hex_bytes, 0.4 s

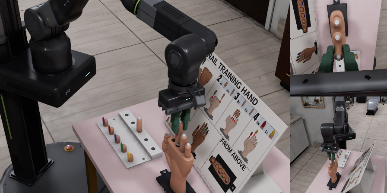R 94 783 921, -1 100 0, -88 0 -47, 17. Camera 1018, 0 60 80, 100 0 0

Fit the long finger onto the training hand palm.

8037FC8BF800800800FE9
